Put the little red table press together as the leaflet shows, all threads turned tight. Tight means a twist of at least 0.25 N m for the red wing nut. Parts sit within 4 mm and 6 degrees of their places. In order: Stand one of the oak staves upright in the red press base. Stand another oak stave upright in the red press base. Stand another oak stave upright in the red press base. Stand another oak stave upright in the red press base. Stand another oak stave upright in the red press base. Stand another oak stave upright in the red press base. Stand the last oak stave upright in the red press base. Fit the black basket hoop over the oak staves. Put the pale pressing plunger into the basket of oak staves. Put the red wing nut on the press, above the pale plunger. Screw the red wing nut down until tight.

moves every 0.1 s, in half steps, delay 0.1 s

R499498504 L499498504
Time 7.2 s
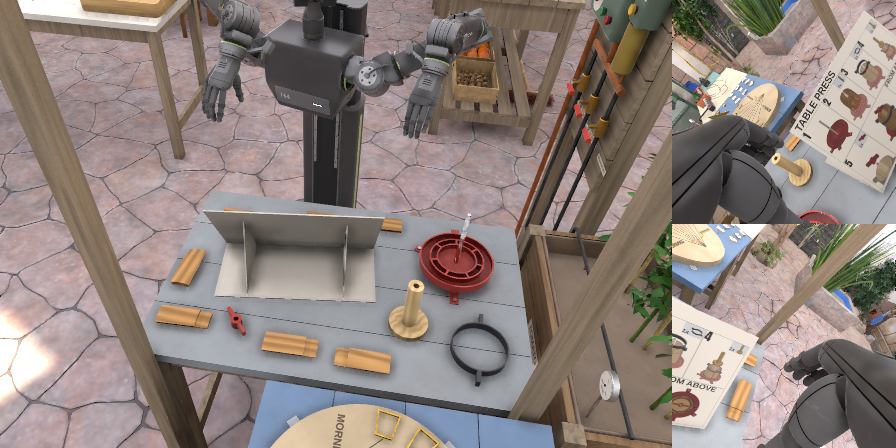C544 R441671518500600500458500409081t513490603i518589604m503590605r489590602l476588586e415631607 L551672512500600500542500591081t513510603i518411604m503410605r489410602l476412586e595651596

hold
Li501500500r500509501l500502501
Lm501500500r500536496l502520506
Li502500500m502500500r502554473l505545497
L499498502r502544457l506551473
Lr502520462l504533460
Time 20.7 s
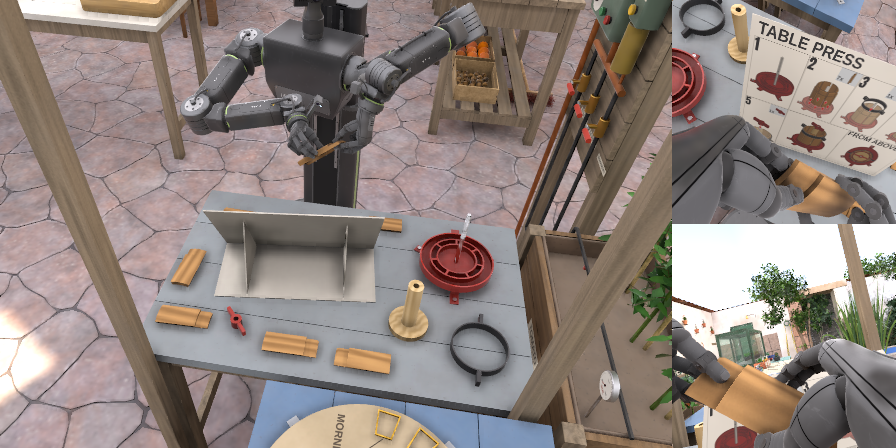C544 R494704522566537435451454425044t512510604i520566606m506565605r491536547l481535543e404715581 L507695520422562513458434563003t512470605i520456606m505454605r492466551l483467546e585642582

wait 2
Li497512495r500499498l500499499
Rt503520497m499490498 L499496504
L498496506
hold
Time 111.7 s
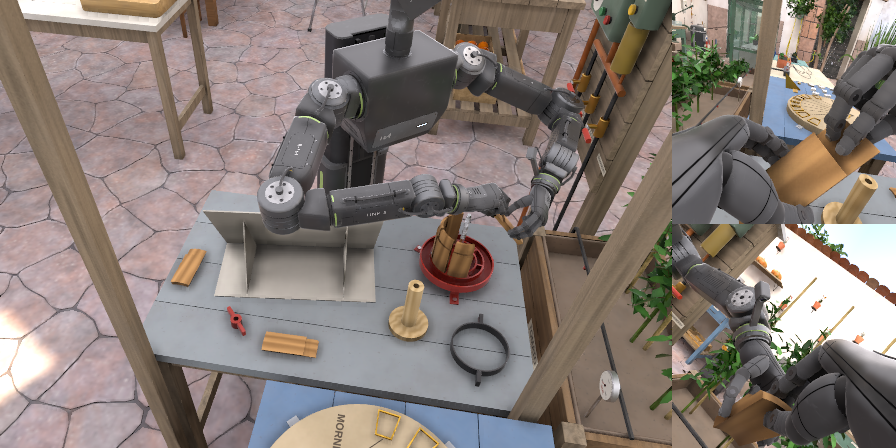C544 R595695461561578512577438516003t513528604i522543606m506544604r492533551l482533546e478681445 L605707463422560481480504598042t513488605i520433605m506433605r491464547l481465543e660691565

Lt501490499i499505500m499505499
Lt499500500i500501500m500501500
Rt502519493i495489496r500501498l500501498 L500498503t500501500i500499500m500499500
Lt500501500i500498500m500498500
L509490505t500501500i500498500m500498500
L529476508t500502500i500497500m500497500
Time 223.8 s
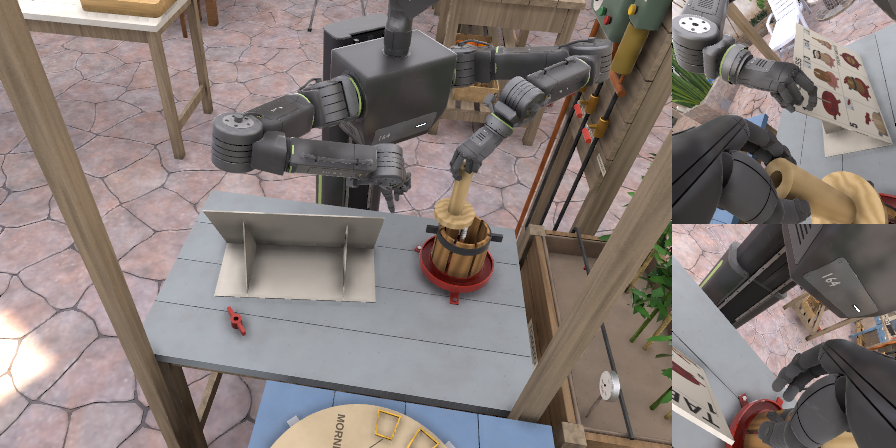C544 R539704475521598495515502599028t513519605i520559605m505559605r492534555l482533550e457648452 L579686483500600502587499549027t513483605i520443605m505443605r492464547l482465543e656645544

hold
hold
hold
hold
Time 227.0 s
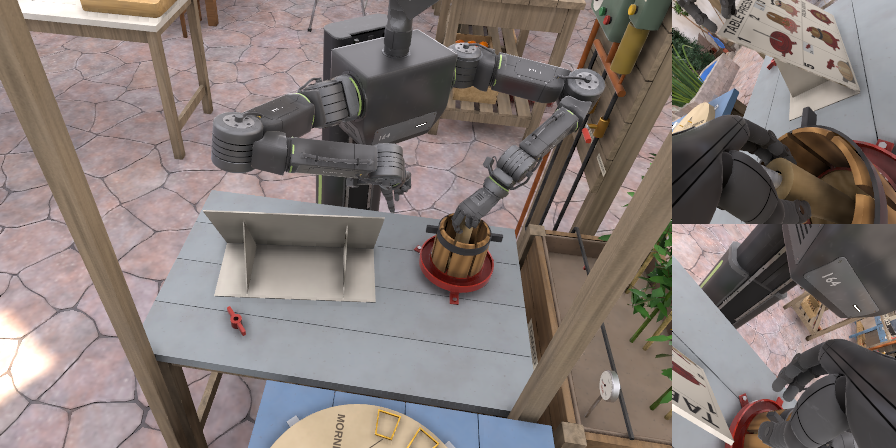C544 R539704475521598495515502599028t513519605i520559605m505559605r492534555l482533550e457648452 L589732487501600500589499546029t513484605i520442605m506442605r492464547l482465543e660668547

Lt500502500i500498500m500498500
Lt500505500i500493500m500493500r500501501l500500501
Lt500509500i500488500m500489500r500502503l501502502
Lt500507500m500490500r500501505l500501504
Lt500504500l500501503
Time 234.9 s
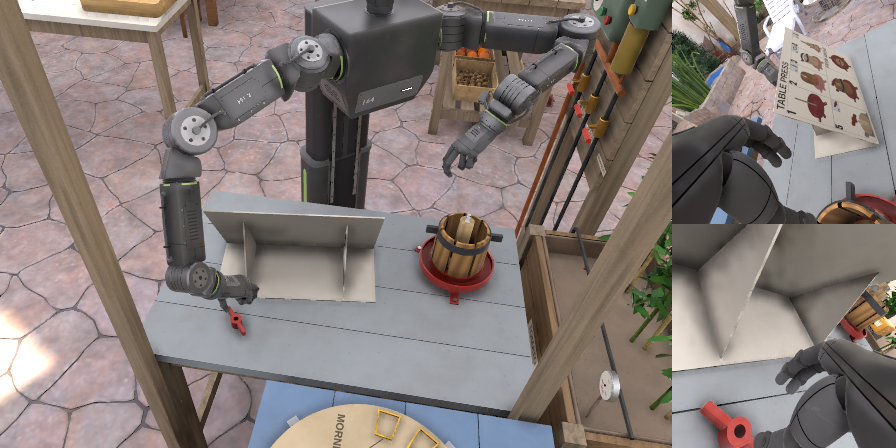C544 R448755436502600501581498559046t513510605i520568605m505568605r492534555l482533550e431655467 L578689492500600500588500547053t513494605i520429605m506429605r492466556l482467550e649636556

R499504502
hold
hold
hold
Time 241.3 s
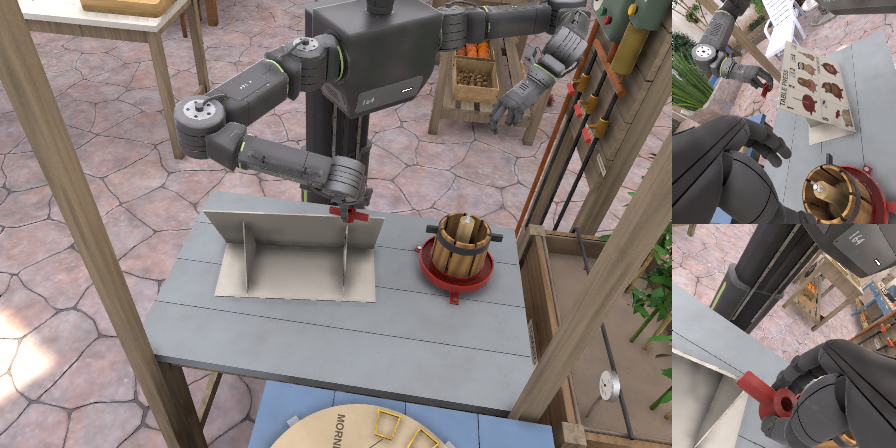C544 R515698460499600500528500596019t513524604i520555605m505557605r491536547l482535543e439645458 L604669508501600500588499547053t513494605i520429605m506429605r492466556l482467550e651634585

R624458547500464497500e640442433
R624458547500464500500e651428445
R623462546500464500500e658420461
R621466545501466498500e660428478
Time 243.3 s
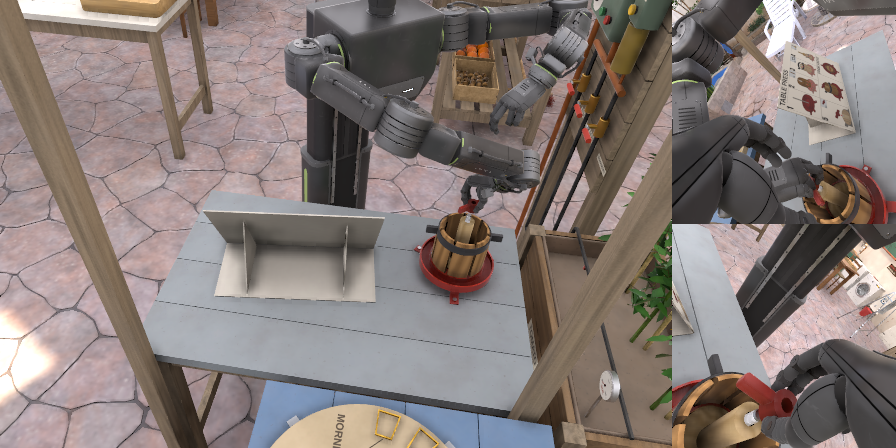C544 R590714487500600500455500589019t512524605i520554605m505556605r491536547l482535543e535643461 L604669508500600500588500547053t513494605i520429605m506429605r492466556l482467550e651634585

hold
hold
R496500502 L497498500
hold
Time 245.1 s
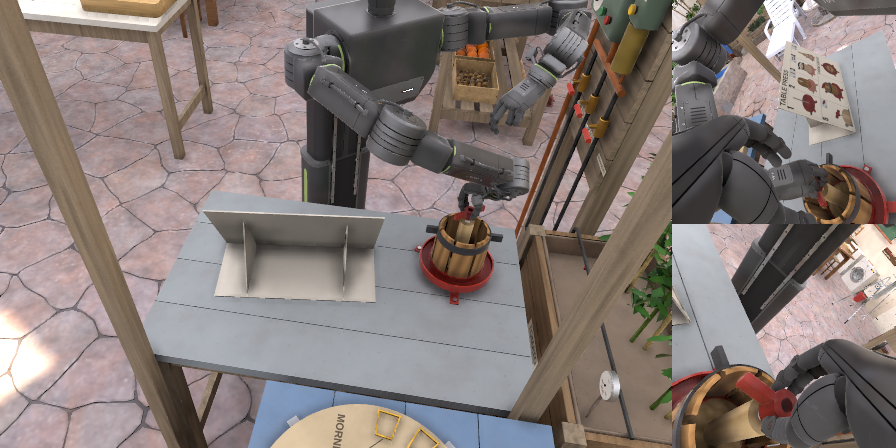C544 R589720486504600498462503592019t513524605i520554605m505556605r491536547l482535543e532646459 L604669508500600500588500547053t513494605i520429605m506429605r492466556l482467550e651634585

L494498501
hold
Rt503518494m500489495
R497500503
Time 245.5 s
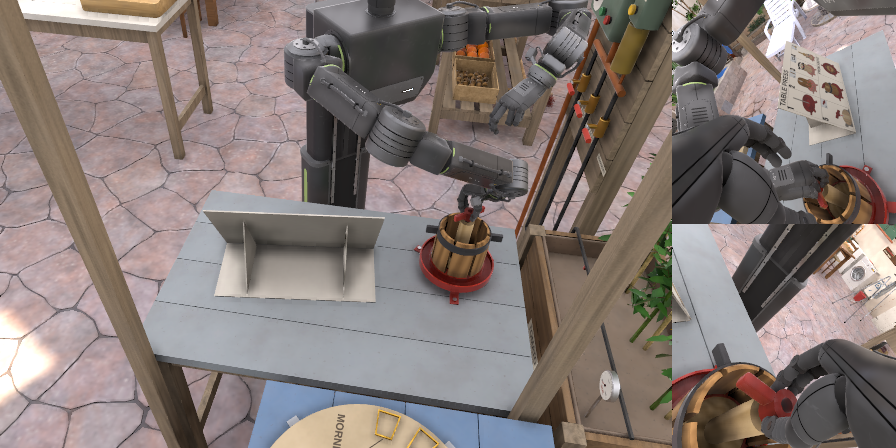C544 R589720486505600498462504592019t513524605i520554605m505556605r491536547l482535543e532646458 L604669508500600500588500547053t513494605i520429605m506429605r492466556l482467550e651634585

R497506503497500500500
R497508503497508500500e503498503
R497506503497524500500e494494495
R497502503500538500500
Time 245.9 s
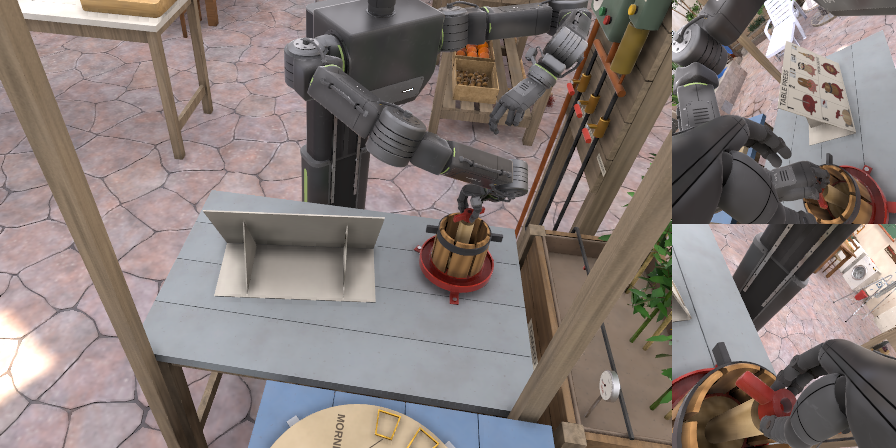C544 R590721486505600497462504592019t514524605i521554605m505556604r491536547l482535543e532646459 L604669508500600500588500547053t513494605i520429605m506429605r492466556l482467550e651634585

R496500502500548500500e471506479
R496500502500550500500
R496500502500550500500
R496500502500550500500m499491496
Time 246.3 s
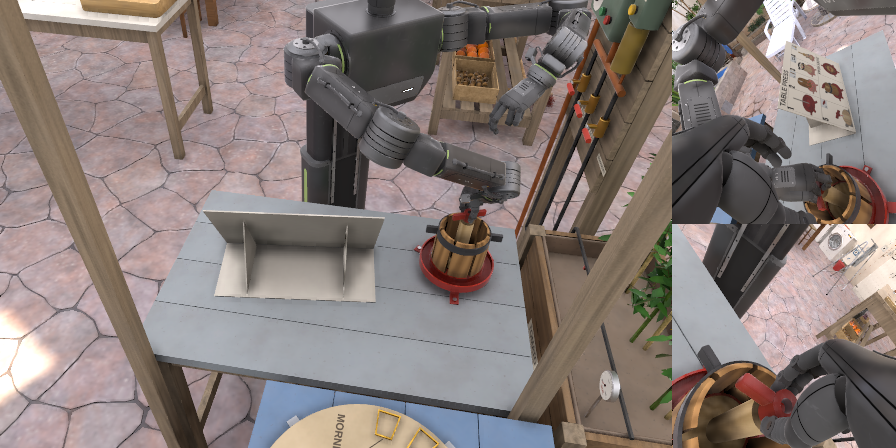C544 R589722486503600496486505599019t513523605i521554604m506556604r491536547l482535543e528645456 L604669508500600500588500547053t513494605i520429605m506429605r492466556l482467550e651634585

R496500502501550498500e461510478
R496500502501550498500
R496500502501550498500
R496500502500550500500
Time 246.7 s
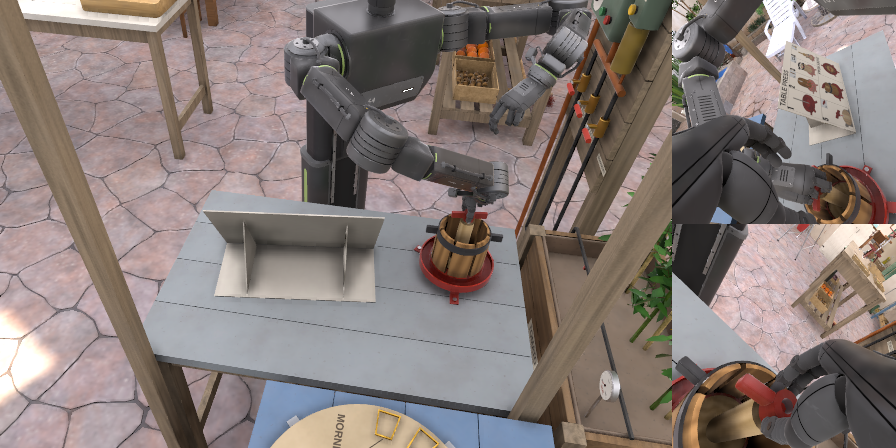C544 R589722487502600495515505599019t513523605i520554604m505556604r491536547l482535543e522646452 L604669508500600500588500547053t513494605i520429605m506429605r492466556l482467550e651634585

R496500502500550500500
R496500502500542500500t502509498i499497500m500495499
R496498502t501500500i500499500m500499500
Rt500499500i500501500m500501500
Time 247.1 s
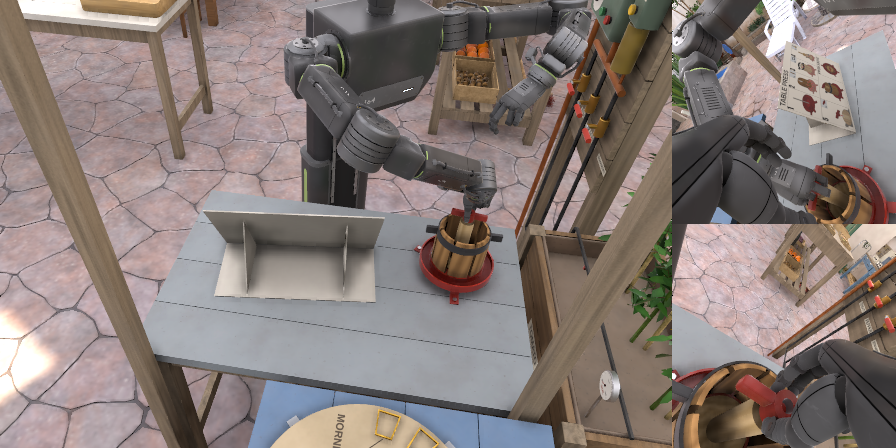C544 R589722487501600494539505592019t512523604i520554604m505556604r491536547l482535543e518643450 L604669508500600500588500547053t513494605i520429605m506429605r492466556l482467550e651634585

R497498500t500498500i500502500m500501500
Rt500498500i500503500m500502500
Rt500498500i500503500m500502500
Rt501491500i500509500m500509500r500500502l500500502
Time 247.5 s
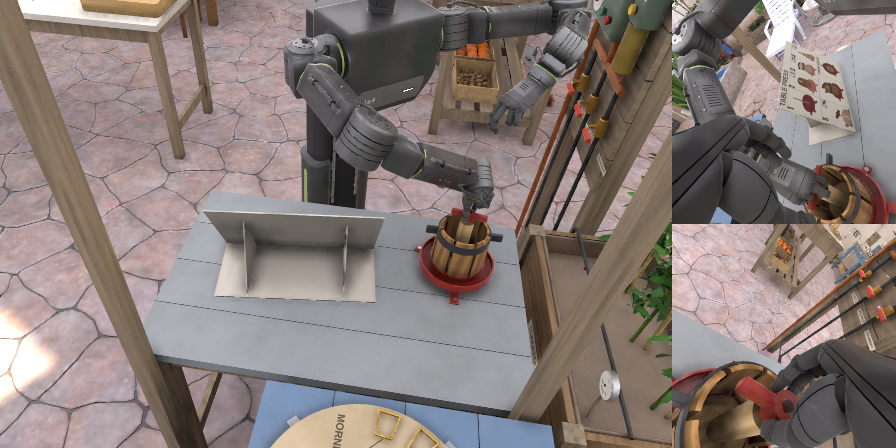C544 R589722487500600495546505589023t512521605i520555605m505558604r491536547l482535543e517642450 L604669508500600500588500547053t513494605i520429605m506429605r492466556l482467550e651634585

Rr500499503l500499503
Ri500507501r500498506l500498505
Rm500501501
Rr500500503l500500503
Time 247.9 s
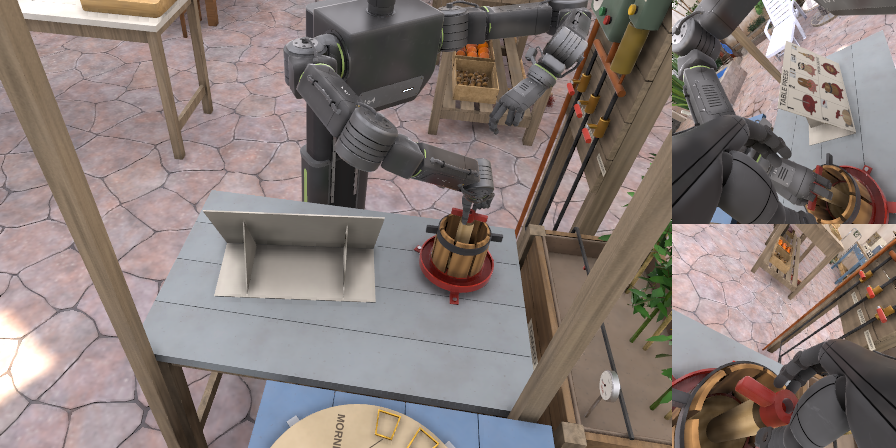C544 R589722487500600495546505589040t513513605i520565605m505567605r492535550l482534546e517642450 L604669508500600500588500547053t513494605i520429605m506429605r492466556l482467550e651634585

Rr500500502l501500501
R497496500r500500502l501500501
R497478500l500500501
R497456500l500500501
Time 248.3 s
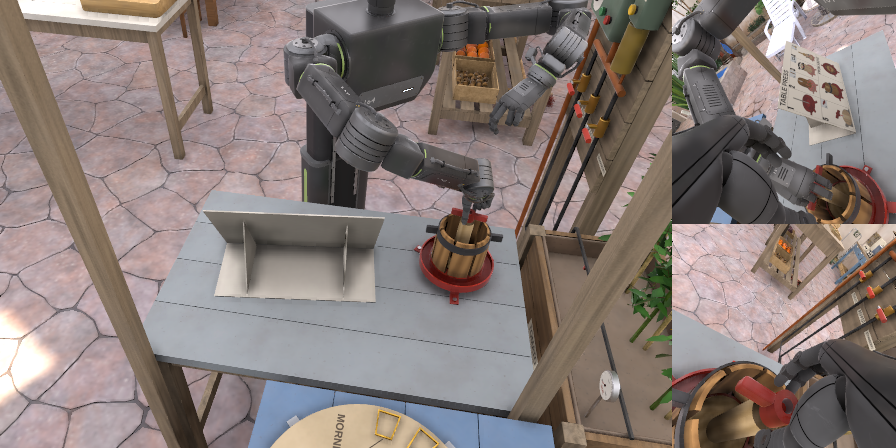C544 R589721487500600495546505589042t513512605i521566606m505566606r492534555l482533549e517642450 L604669508500600500588500547053t513494605i520429605m506429605r492466556l482467550e651634585

R496438502l500500501
R493434496e485460496
R475448474e468470489
R458466453e451482484
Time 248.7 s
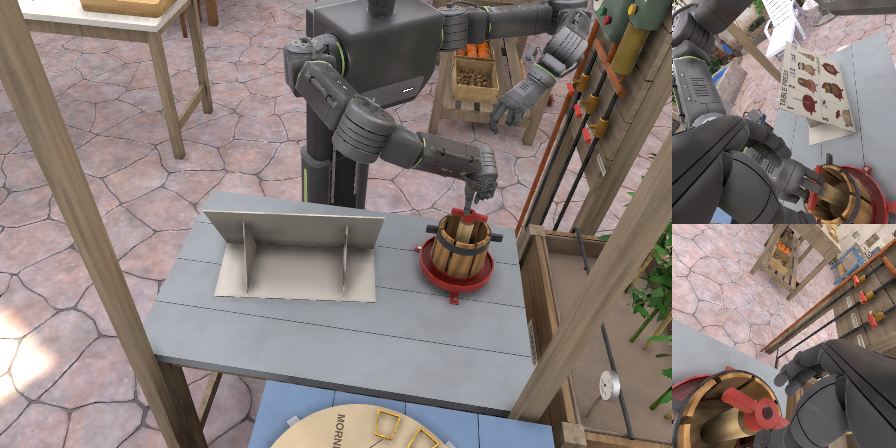C544 R589712486500600494546505589042t513512605i521566606m505566606r492534555l482533550e516637449 L604669508500600500588500547053t513494605i520429605m506429605r492466556l482467550e651634585

R459484456
hold
hold
R497498500
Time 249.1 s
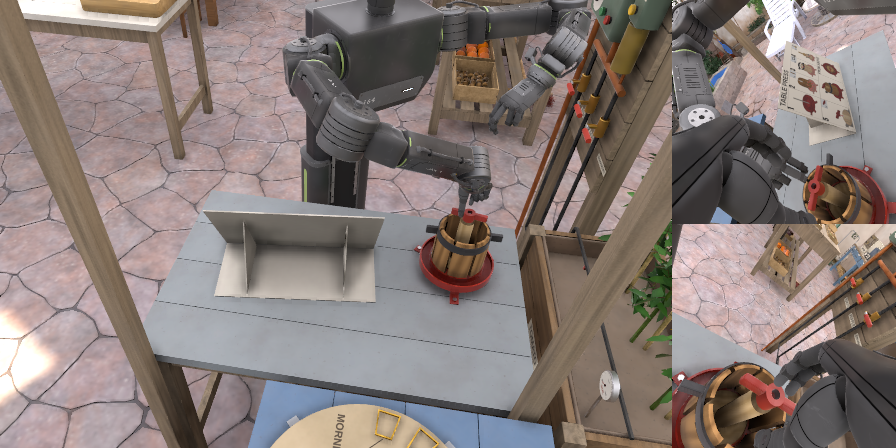C544 R583709480501600495546504589042t513512605i521566606m505566606r492534555l482533550e509635446 L603669507500600500588500547053t513494605i520429605m506429605r492466556l482467550e651634585

hold
hold
Rt504502500i500504500m500501500
Rt525515498i500518498m500510501r500499506l500500501
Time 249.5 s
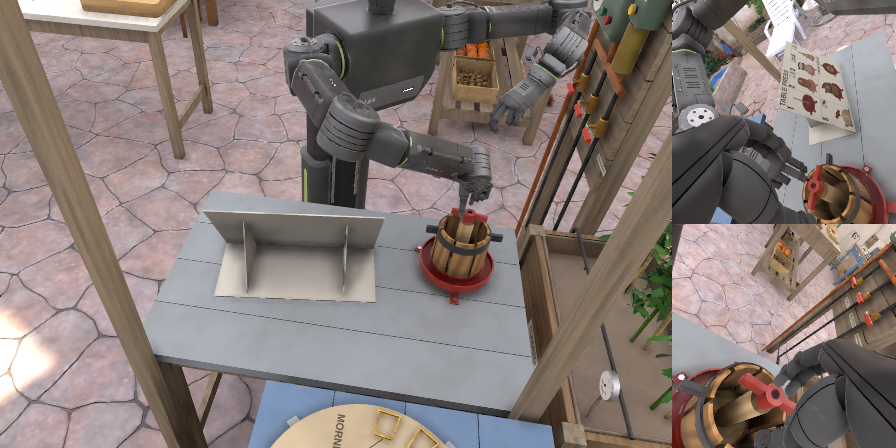C544 R584709480500600495546505589042t513512605i521566606m505566606r492534555l482533550e509635446 L604669508500600500588500547053t513494605i520429605m506429605r492466556l482467550e651634585

Rt542534488i501534491m500530500r499506527l500500514
Rt540550473i501541483m499547491r495539545l494518534
Rt516557463i501533482m499548480r494577528l484555530
Rt490547468m499532481r495577502l485565510
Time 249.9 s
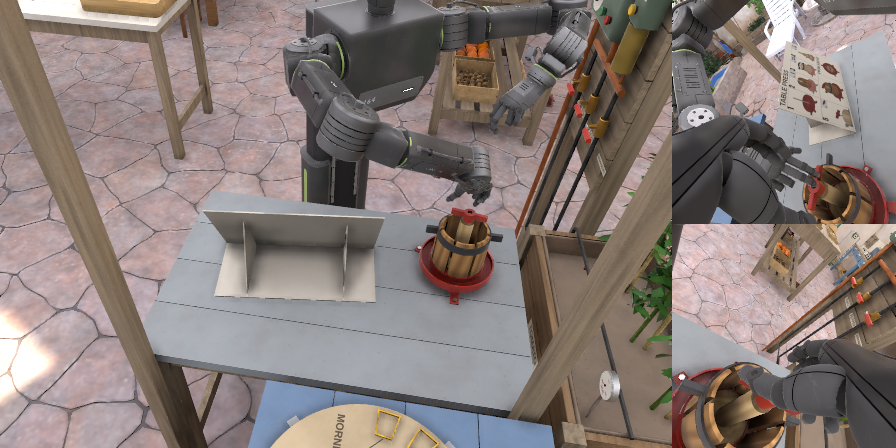C544 R584709480500600495546505589042t559551588i522605595m504605603r489552595l481540576e509635446 L604669508500600500588500547053t513494605i520429605m506429605r492466556l482467550e651634585

Rt486528480i500508493l489551489
Rt494508493i499500500m500504497l497518490
Rt498495503i495482514m499482513r500496502l499505495
Rt496482511i492454523m499441517r502464514l502484509
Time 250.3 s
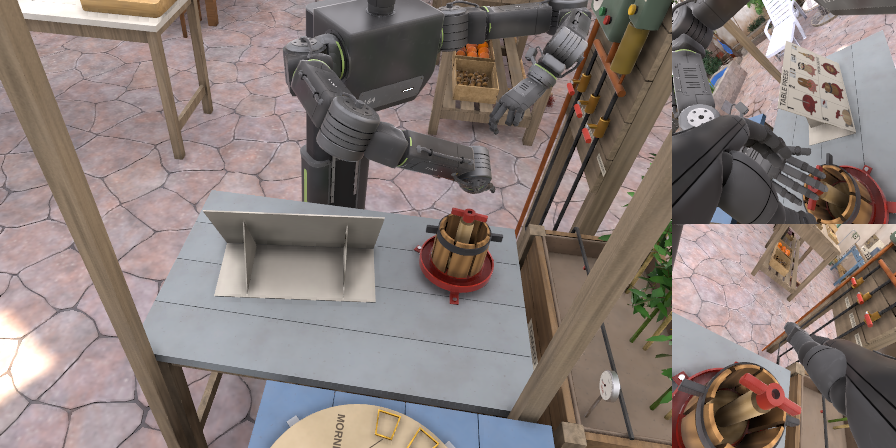C544 R584709480500600495546505589023t550586562i521616587m504627588r485616587l466599576e509635446 L604669508500600500588500547053t513494605i520429605m506429605r492466556l482467550e651634585

Rt486471511i494434517m501416489r505428498l509450507
Rt476463503i498442505m502432464r506429468l514436484
Rt476468496i500467497m503468462r504456459l511454467
Rm501493481l508483469
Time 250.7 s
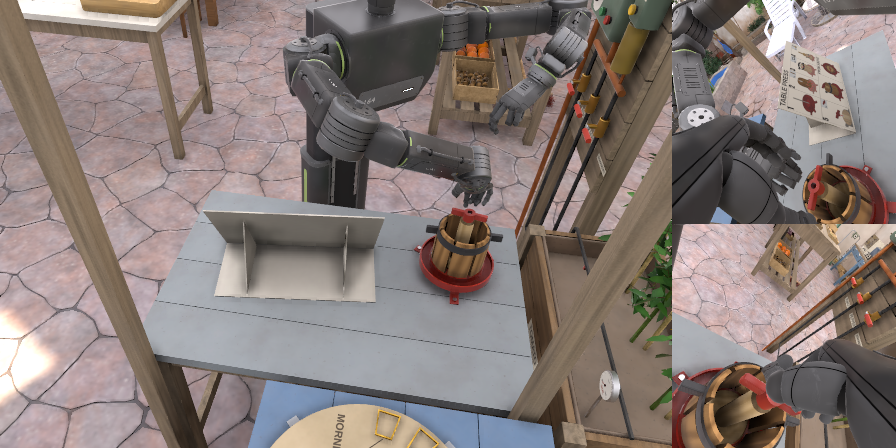C544 R584709480500600495546505589000t531553573i514548607m505539576r491538576l476539574e509635446 L604669508500600500588500547053t513494605i520429605m506429605r492466556l482467550e651634585

Rt491490496i500496499m500498494l503498485
Rt496496499m500500496r500499495l501499495
R497512500t498498499r500500496l500500497
R497534500l500500499
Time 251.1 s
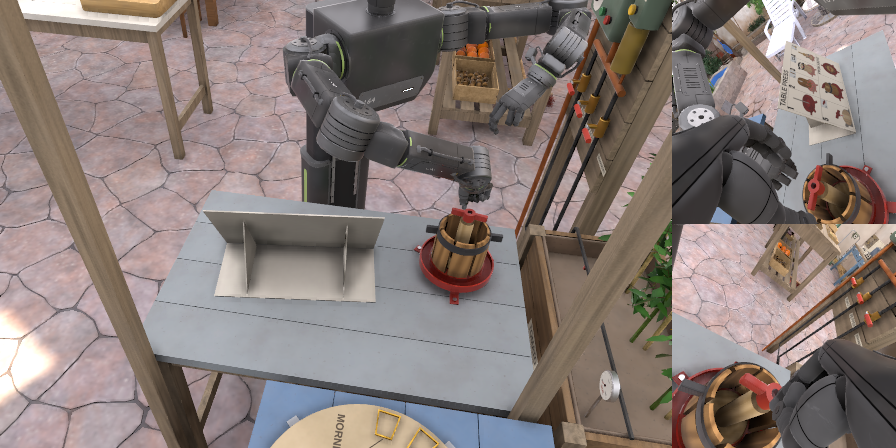C544 R584709480500600495546505589000t519539568i514541605m505536564r492533559l481533551e509635446 L604669508500600500588500547053t513494605i520429605m506429605r492466556l482467550e651634585

R497554500t499499499
R497564500r500500499e513536503
R490556518e513528503
R481534549e510506503
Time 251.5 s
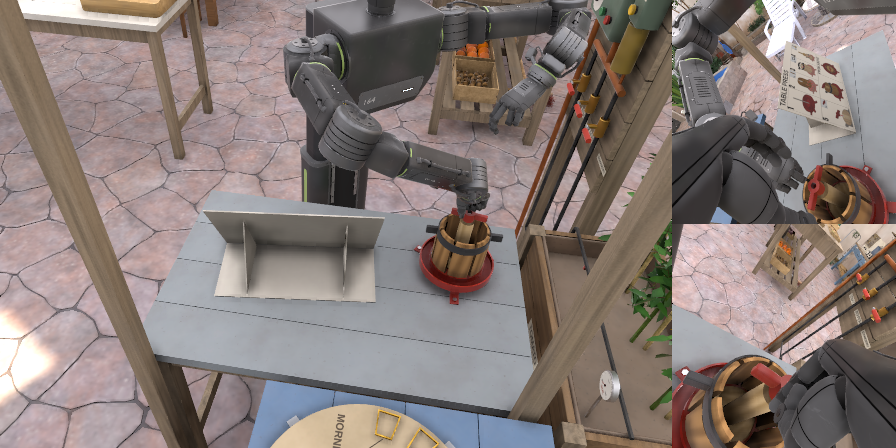C544 R584718480500600495546505589000t518537567i514541605m505537563r492533556l481533550e510639447 L604669508500600500588500547053t513494605i520429605m506429605r492466556l482467550e651634585

R488514575e524490509
R512502587e547490518
R544500572e561512524
R574500545e564530529
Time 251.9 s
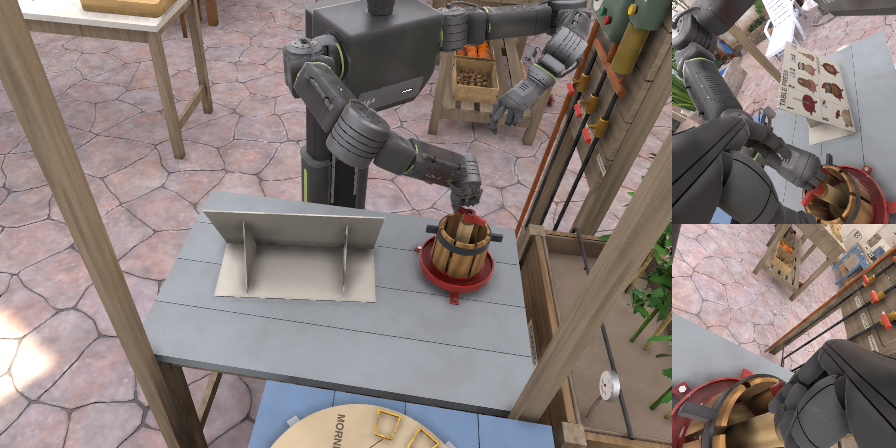C544 R582721489500600494546505589000t517537567i515539604m505537563r492533555l481533550e514639448 L603669508500600500588500547053t513494605i520429605m506429605r492466556l482467550e651634585

R583500503
R576500464i500502501
R547498433i500503501
R511500414
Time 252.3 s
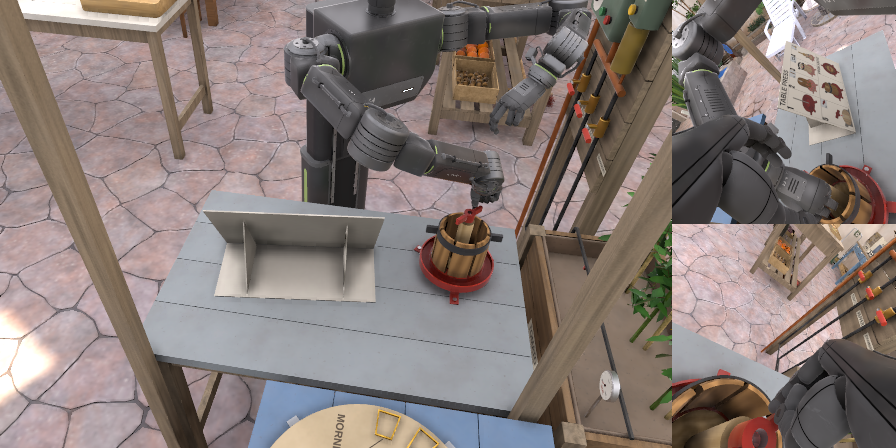C544 R596721491500600495546505589000t517537567i515540604m505537563r492533555l481533550e523644452 L604669508500600500588500547053t513494605i520429605m506429605r492466556l482467550e651634585

R470500419e457510480
R435500437i499501500e439494471
R415500475
R411500515
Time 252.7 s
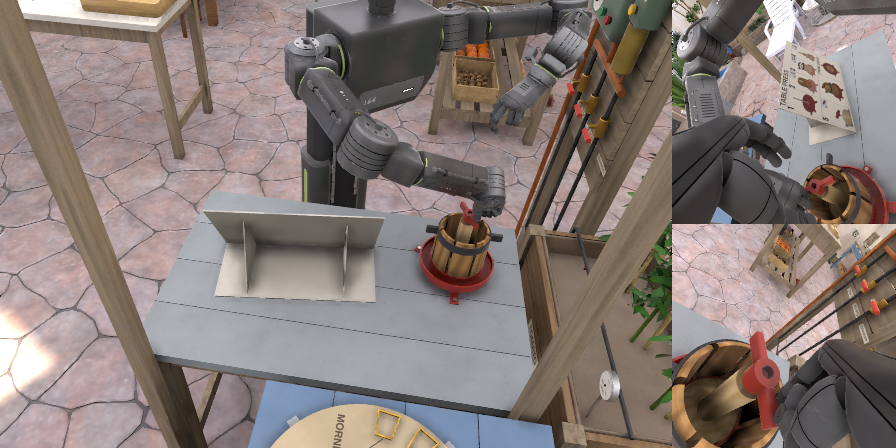C544 R592721479500600495546505589000t517537567i514542605m505537563r492533555l481533550e518647450 L604669508500600500588500547053t513494605i520429605m506429605r492466556l482467550e651634585

R429500553
R458500580
R499500587i499502501e540478512
R539500578
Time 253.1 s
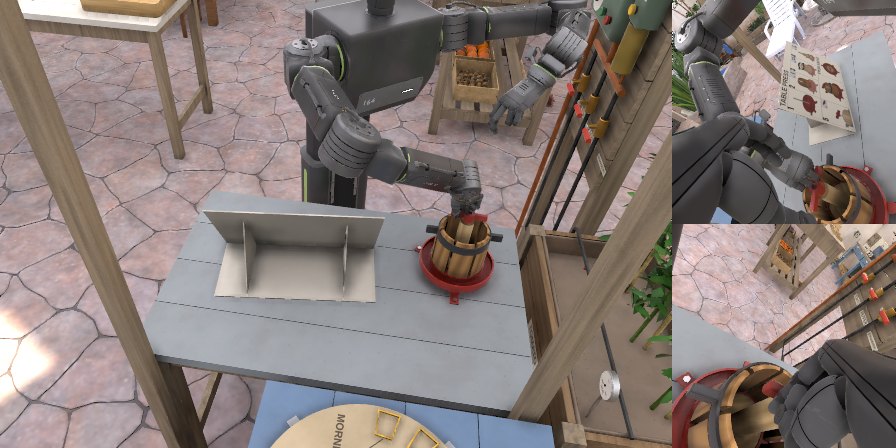C544 R582721487501600494546505589000t517537567i515539604m505537563r492533555l481533550e510643447 L603669508500600500588500547053t513494605i520429605m506429605r492466556l482467550e651634585

R570500550
R585500513i499503501
R577500472
R555498436i499503501
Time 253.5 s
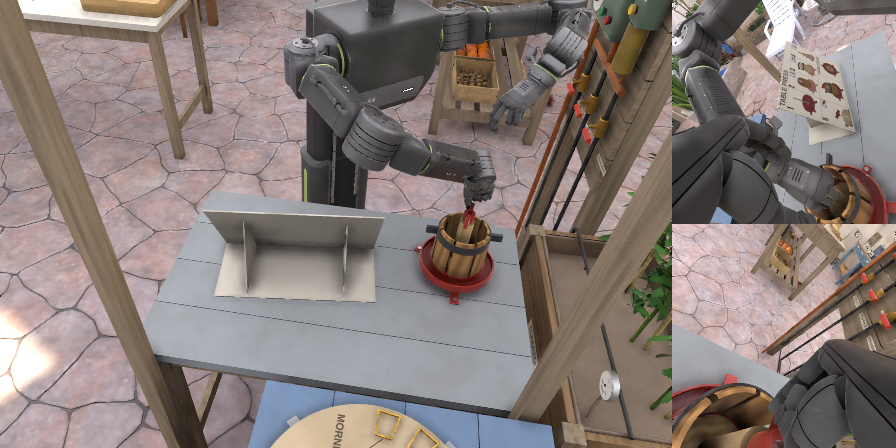C544 R593722494500600494546505589000t517537567i515540604m505537563r492533555l481533550e521643451 L604669508500600500588500547053t513494605i520429605m506429605r492466556l482467550e651634585

R516500417e490526497
R477500414e463512482
R442500435e445496473
R416500467e426486468
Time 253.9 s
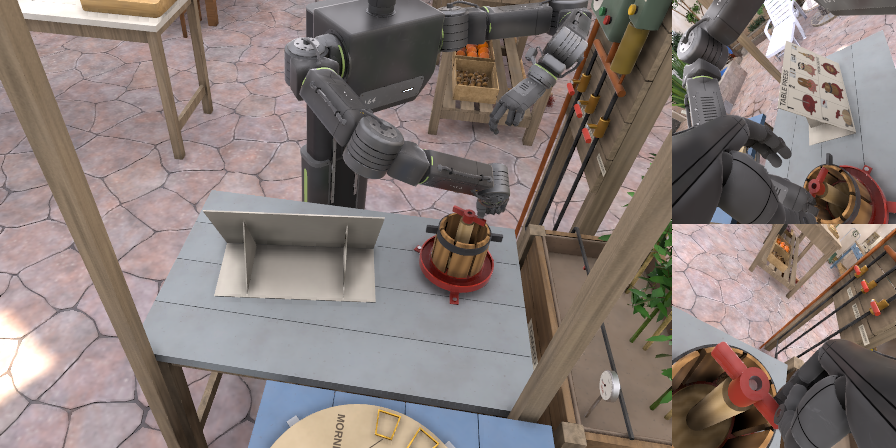C544 R596722482500600495546504589000t517537567i514544606m505537563r492533555l481533550e521648452 L604669508500600500588500547053t513494605i520429605m506429605r492466556l482467550e651634585

R411500508e432478473
R422500548i500497499e457474483
R454500576i500497499
R494500590i500497499
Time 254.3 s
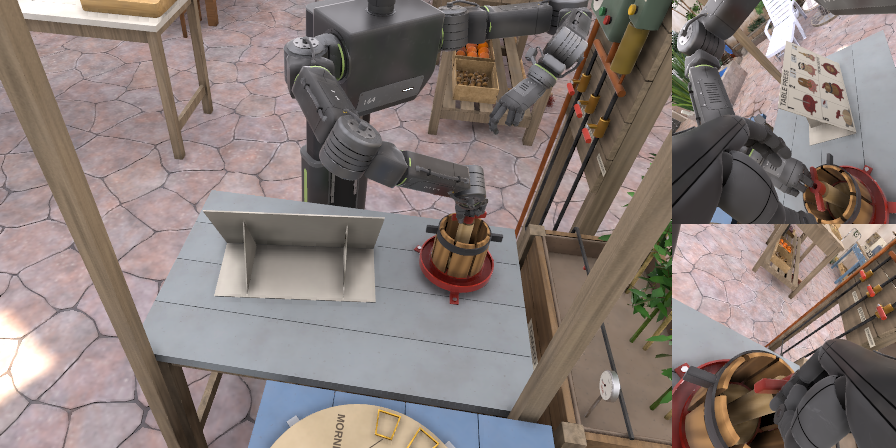C544 R584722481501600494546505589000t517537567i514542605m505537563r492533555l481533550e510645447 L604669507500600500588500547053t513494605i520429605m506429605r492466556l482467550e651633585

R534498579i500498499
R567500557
R581500517i500502501e567522532
R580500478i499504502
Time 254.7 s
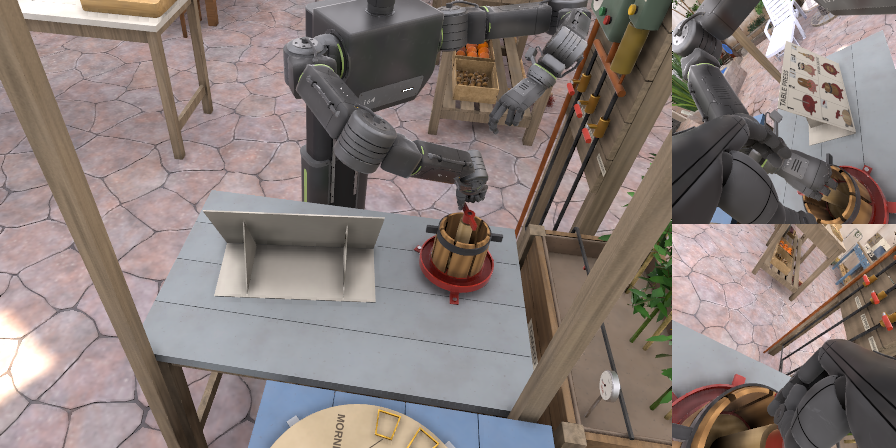C544 R588722494500600494546505589000t517537567i515536603m505537563r492533555l481533550e517643449 L604669508500600500588500547053t513494605i520429605m506429605r492466556l482467550e651634585

R558498441
R526498418i499503501
R483500416
R444500429e445500473
